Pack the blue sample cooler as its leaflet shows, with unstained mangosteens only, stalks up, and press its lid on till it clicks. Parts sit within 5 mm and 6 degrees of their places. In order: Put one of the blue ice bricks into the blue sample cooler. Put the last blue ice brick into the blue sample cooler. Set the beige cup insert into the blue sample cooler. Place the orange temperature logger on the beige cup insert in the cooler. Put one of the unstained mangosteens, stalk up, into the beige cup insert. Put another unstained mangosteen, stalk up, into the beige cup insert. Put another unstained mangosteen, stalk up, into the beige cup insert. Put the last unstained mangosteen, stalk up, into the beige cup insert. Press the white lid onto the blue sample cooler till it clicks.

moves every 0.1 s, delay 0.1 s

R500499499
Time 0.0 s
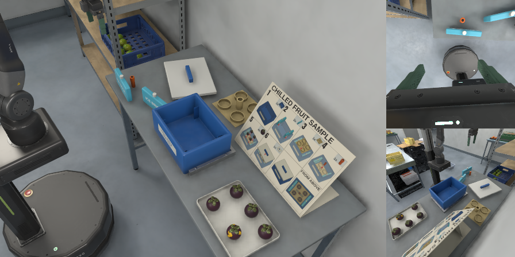C548 R398701572500600500560500420110e339621504

B501497500
B505489500
B510478500
B514467500
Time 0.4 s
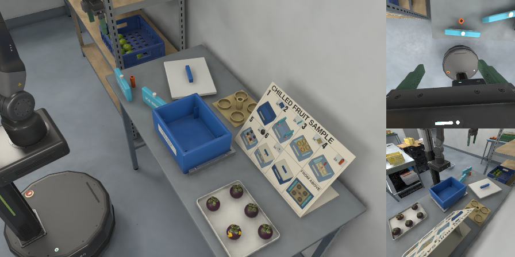C548 R401701570500600500560500420110e341621503

R502500498 B518458500
B521451500
B523446500
B525443500
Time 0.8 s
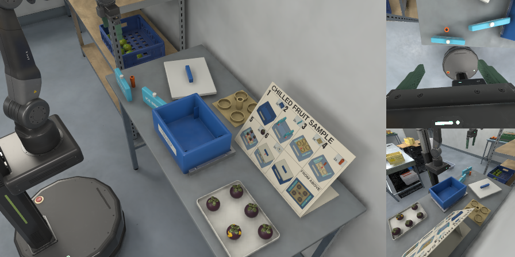C548 R420701559500600500560500420110e358621493

B526442500
B525443501
B523446501
B521451500
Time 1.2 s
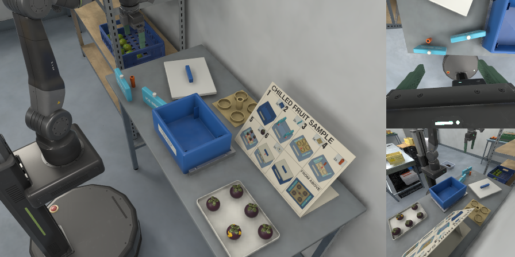C548 R444701546500600500560500420110e382621479

B518458500
B514467500
B510477500
B505488500
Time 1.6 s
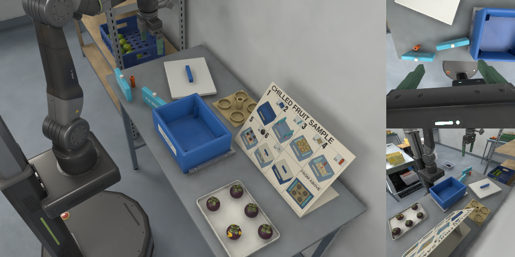C548 R460701536500600500560500420110e400621469

hold
hold
hold
hold
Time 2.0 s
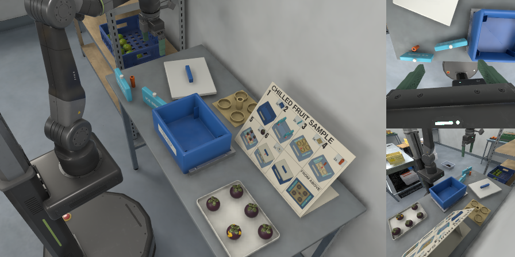C548 R461701536500600500560500420110e403621468

hold
hold
hold
R495505502500500500460
R489511506500501500460
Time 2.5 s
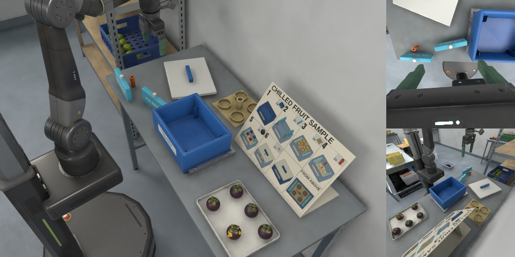C548 R461702536500600500560500420110e403621468

R481519511500502500460
R475525515500502500500
R470530518500503500460
R468532520501504500463
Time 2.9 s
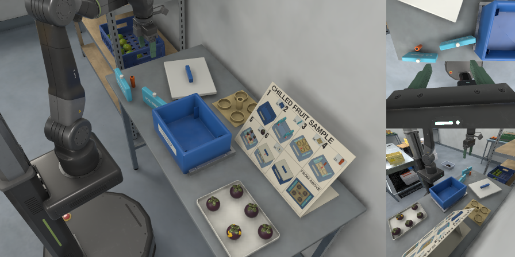C548 R452711542500600499558499418068e402621470

R467533520501504500500
R467533519501504500500
R468533519501504500500
R468533519500503500500
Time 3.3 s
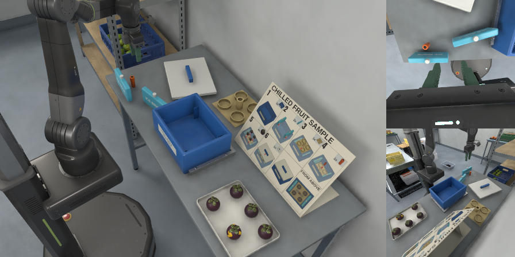C548 R438726551501600500552500415042e400623477

R468533520500503501500
R468532519501504501500
R470530518501503500500
R473527516501503500500
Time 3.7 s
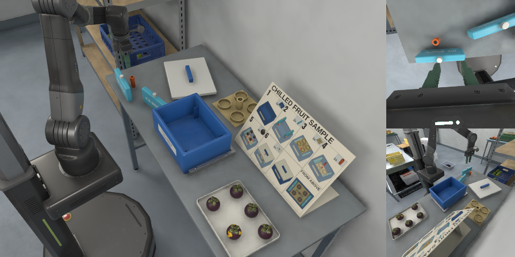C548 R422742561501600500548499412042e397628491

R480521512
R487514507
R493506503
hold
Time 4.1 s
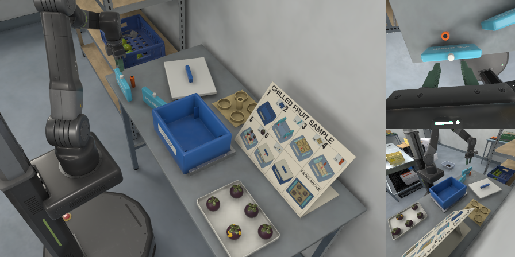C548 R415749565500600500546500411042e394630497

hold
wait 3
R501499498
hold
hold
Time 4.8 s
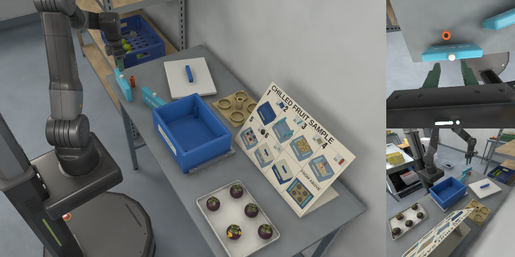C548 R415749565500600500546500411042e395630497

hold
R501507498
R501516497
R501523498
R501526499500501500500
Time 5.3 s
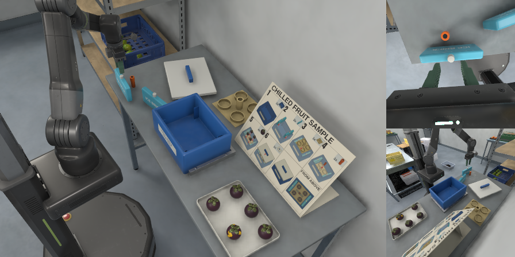C548 R416753564500600500546500411042e395631499

R501522499
R501514498500500500500
R500506498
hold
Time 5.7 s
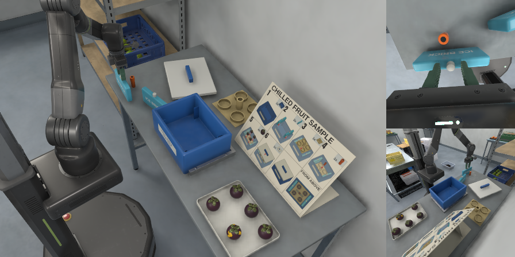C548 R416762564500600500545500411042e395635505

hold
R500499499500500500460
R500499499500500500460
R500499499500500500460
hold
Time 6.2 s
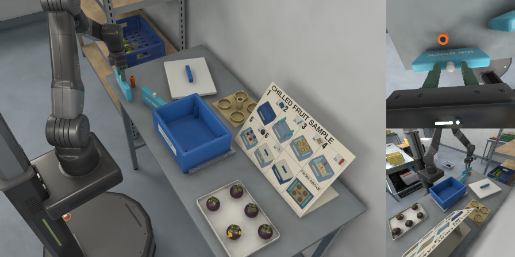C548 R416763564500600500546500411042e395635506

R500499499500500500461
hold
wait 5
R500494499
R500486499
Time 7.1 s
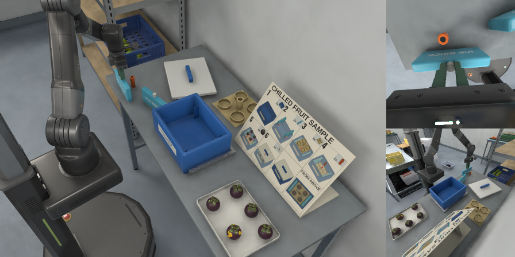C548 R416763564500600500546500411017e395635506

R500474499501504500500
R501463498501508500500
R502455497500512500500
R504452496500516500500
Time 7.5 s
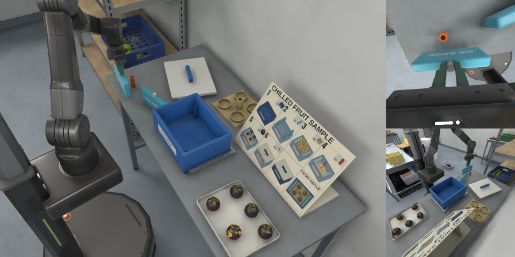C548 R416753564500600500540500408017e395631499

R512459489500517500500
R521468482500517500500
R528479476500518500500
R531487473500519500500
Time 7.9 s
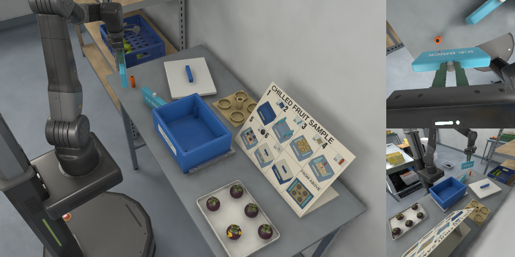C548 R421735560500600500516500401017e396626486

R532491473500519500500
R532493473500518500500
R532495473500518499500
R531495474500519499500
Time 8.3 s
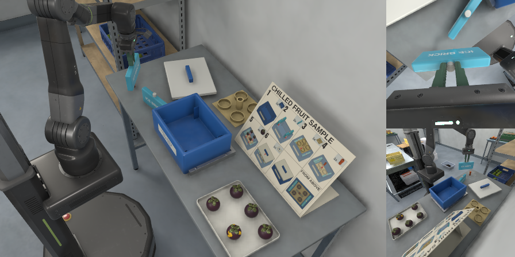C548 R435731548499600500487500401017e400623478

R530494474500519500500
R531494473500518500500
R531494473500518500500
R531494473500519500500
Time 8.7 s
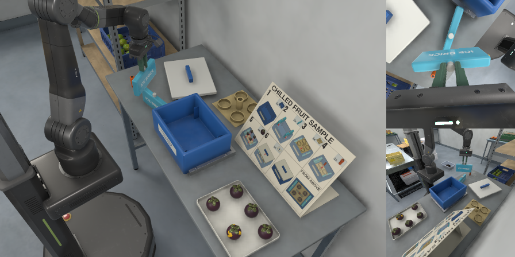C548 R449729537500600500459500409017e403622473

R532495473500519499500
R533495472499518499500
R534494471499518500500
R536494470500518500500
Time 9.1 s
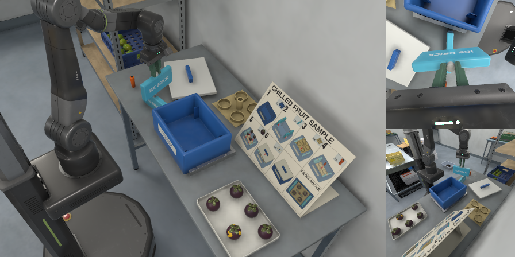C548 R466727523500600500432500426017e407622469

R536494469500517500500
R535493471500516500500
R527495477500512499500
R518496485500507499500
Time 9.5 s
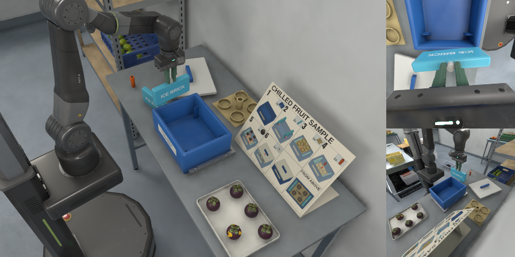C548 R481725511499600500416499446017e413622468

R508497492
R501498498499501500500
R499499500
hold
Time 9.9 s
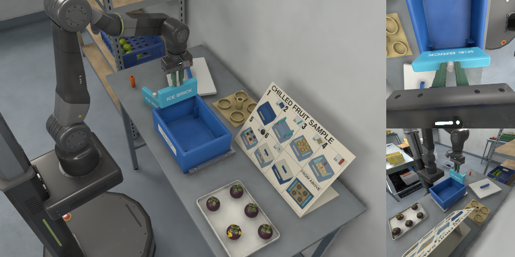C548 R485725508500600500413499450017e414623468

hold
R499498499
R498498499
hold
hold
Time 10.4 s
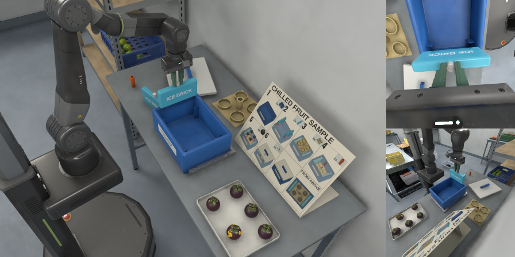C548 R485725508499600499413499450017e414623468

hold
R499505498
R500514498
R499522499
R498527501501500500500
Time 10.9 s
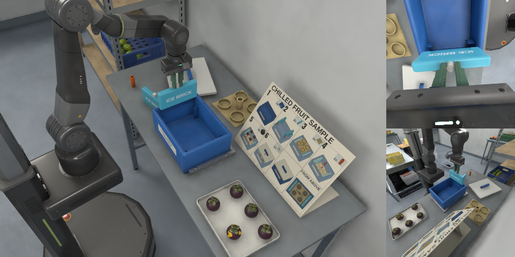C548 R485728507500600499413499450017e415623469

R497528503
R497526503
R497524502
R498523501
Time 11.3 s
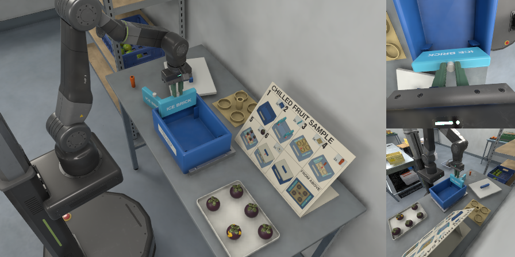C548 R484741509499600500413500450017e420625473

R499523500
R500522499
R499521499
R499519498
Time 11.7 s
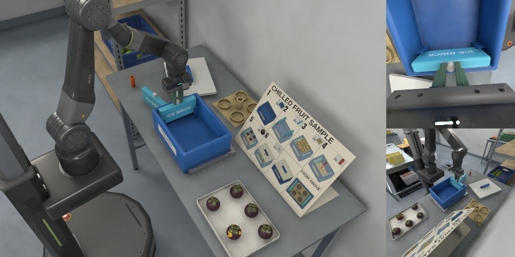C548 R484753509500600500413500450017e426629479

R499514499
R499509499
R499504499
hold
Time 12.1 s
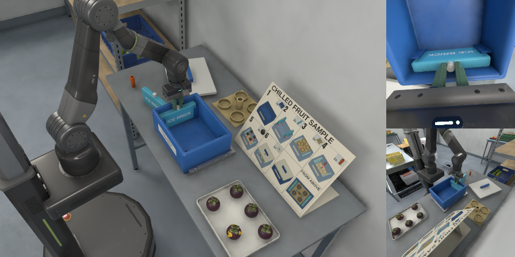C548 R484759509499600500413500450017e429631481

hold
R499500499500500500510
R499500499500500500506
hold
hold
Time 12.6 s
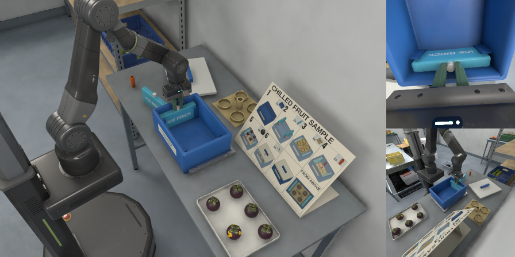C548 R484759509500600500413500450018e429631482

hold
hold
R500495500
R500487500
R498480500500500500519
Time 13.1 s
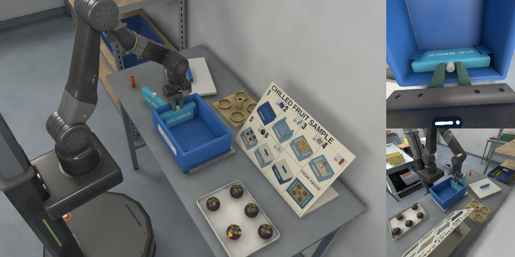C548 R484758509499600500413500450023e428630480

R497476501500498500500
R495478504500493500500
R492484506500487500500
R490490507500483500500
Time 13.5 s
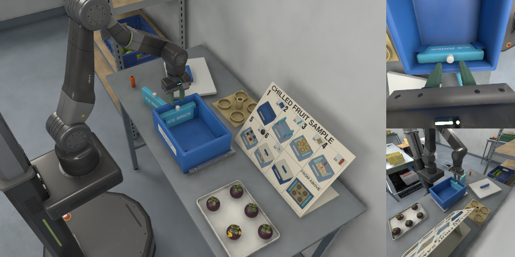C548 R483749510499600500416500446043e423628477

R490494508500482500500
R490496508500482500500
R490497508500482500500
R490498507500483500500
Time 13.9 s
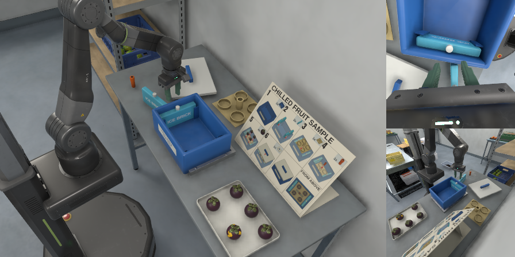C548 R479746513500600500433500425042e420626477

R490499507500483500500
R491500507500482500500
R491500508500482500500
R491500507500482500500
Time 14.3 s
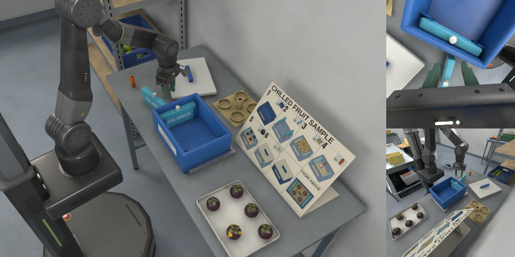C548 R475746517500600500456500410042e418626478

R491500507501482500500
R491501507501482500500
R492501506500483500500
R492501506500483500500
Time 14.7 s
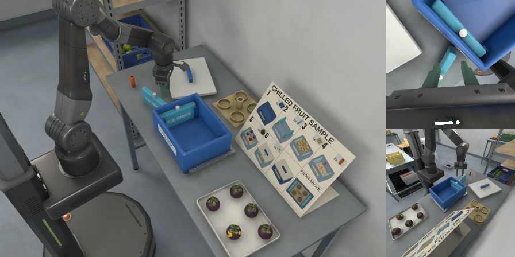C548 R471746520500600500483500402042e416626478

R491501507500482500500
R491501507500482500500
R491501507500482500500
R491501507500482500500
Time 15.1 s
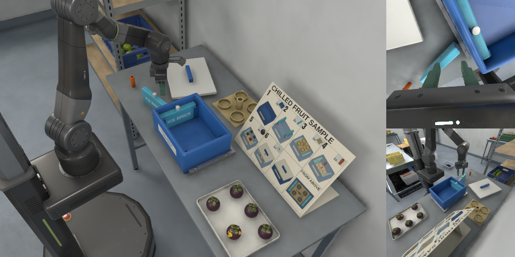C548 R467747523500600500510500400042e415626480

R491501507500483500500
R491501507500483500500
R490501507501482500500
R490501508501482500500
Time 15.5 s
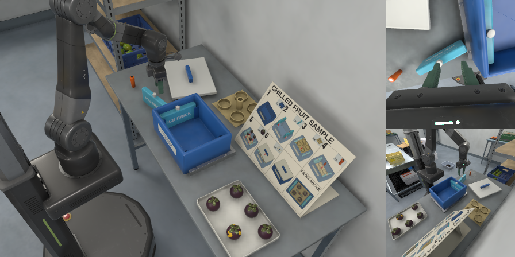C548 R463748527500600500536499407042e413626481

R489501508500482500500
R489501509500483500500
R489501509500484500500
R492501506500489500500
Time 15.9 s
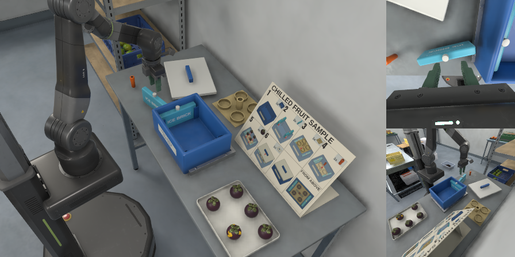C548 R459749531500600500560500420042e411626483

R496500502500495500500
hold
hold
hold
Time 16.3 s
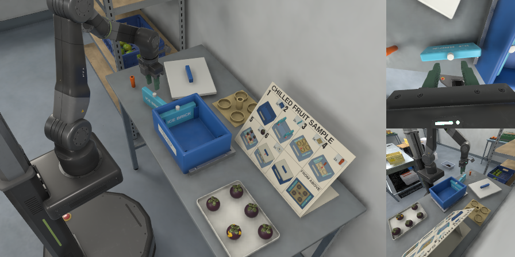C548 R457749533500600500568500427042e411626484

R500500500
R501500500
hold
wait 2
R500507499
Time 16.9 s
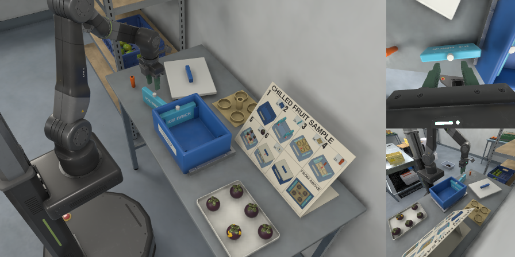C548 R457749533500600500568500427042e411626484

R500516499
R500524500
R500527500
R499522499
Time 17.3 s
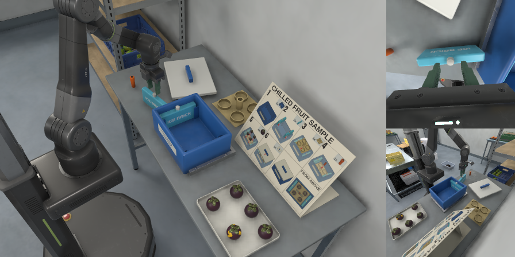C548 R457759533500600500568500427042e415630490

R499514499
R500506499
R500501499
hold
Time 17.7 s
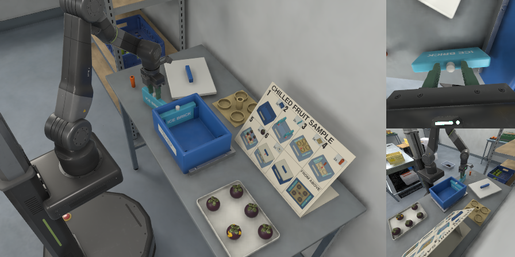C548 R457763533500600500568500427042e416631493

R499499499500500500460
R500499499500500500460
R500499499500500500460
hold
R499500500500500500465
hold
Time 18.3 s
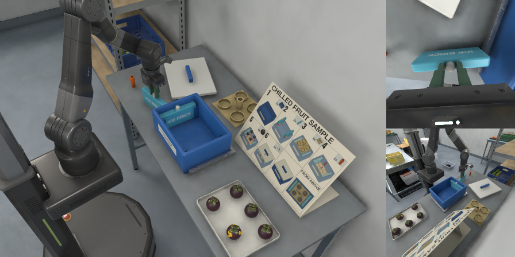C548 R457763533500600500568500427017e416631493

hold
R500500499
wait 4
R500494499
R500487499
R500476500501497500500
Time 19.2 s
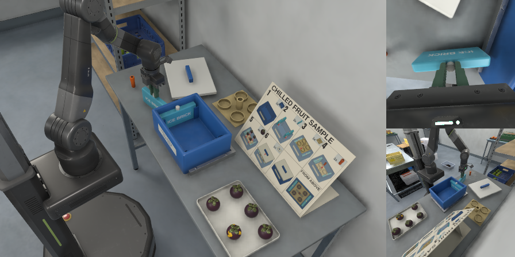C548 R457761533500600499568500427017e415630491

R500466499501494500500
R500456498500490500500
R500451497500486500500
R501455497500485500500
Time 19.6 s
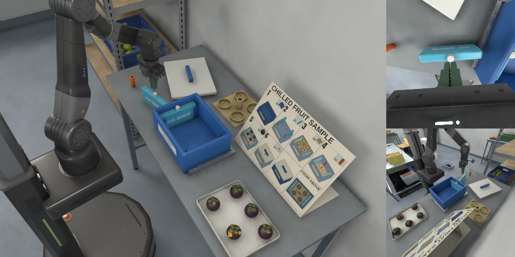C548 R457748533500600500575500433000e411626483

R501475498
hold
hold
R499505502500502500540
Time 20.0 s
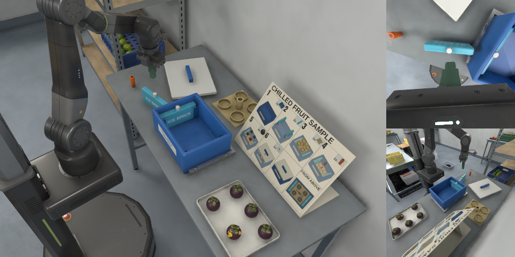C548 R458736532500600500583500444000e407623476

R499512503500505500540
R499521502500509500540
R499526502500512500540
R499523500500511500532
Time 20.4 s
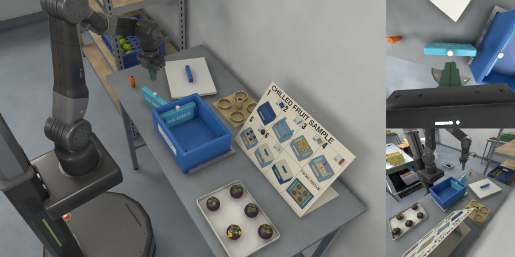C548 R458743533500600500577500436021e410626482

R500517499500507500500
R500508499
R500502499500501500500
hold
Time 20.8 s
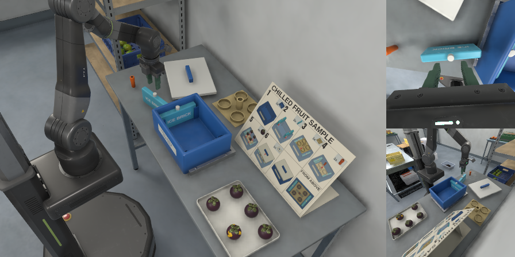C548 R458749534500600500571500429042e411627484

hold
R499507499
R499516499
R499524499
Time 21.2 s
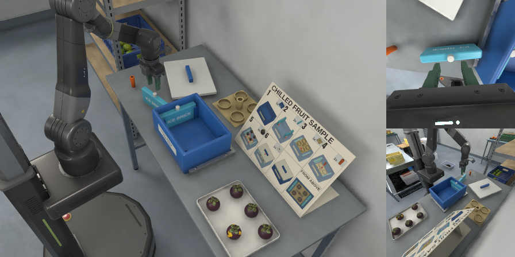C548 R457751533500600500570500429042e412627485

R500526499501500500500
R500521499
R499514499
R499507499
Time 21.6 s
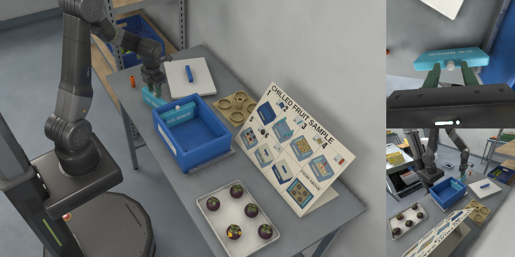C548 R457762533500600500570500429042e416631492

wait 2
R500499499500500500460
R500499499500500500460
R500499499500500500460
hold
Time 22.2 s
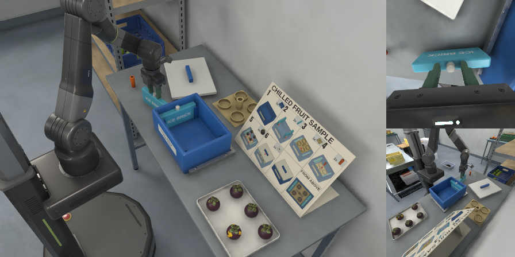C548 R457763533500600500571500429042e416631493

hold
R499499500500500500477
hold
hold
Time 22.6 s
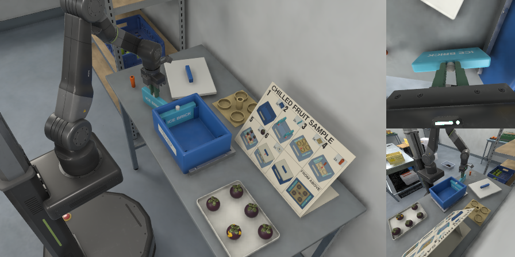C548 R457763534500600500570500429017e416631493

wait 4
R500494499
R500487499
R500476499500498500500
R500466498500494500500
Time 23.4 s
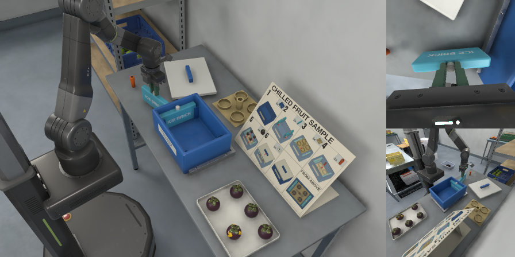C548 R457759534500600500571500429017e415631492

R500456498500490500500
R501449498501486500500
R502447497501483500500
R504449495500483500500
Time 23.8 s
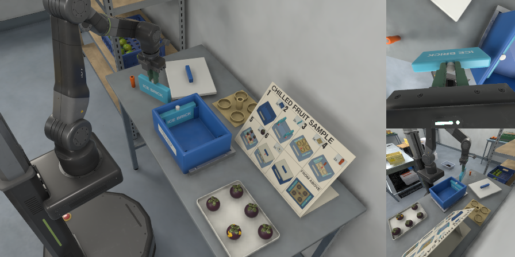C548 R458739533499600501582501443017e409625480

R506456493500485500500
R509466490500486499500
R513480486500488499500
R516493481500489500500
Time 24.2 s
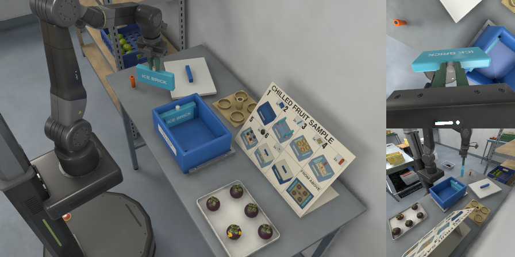C548 R461722529500600500593500463017e405622470

R522499473500487500500
R526500466500484500500
R527500463500483500500
R527501463500482500500
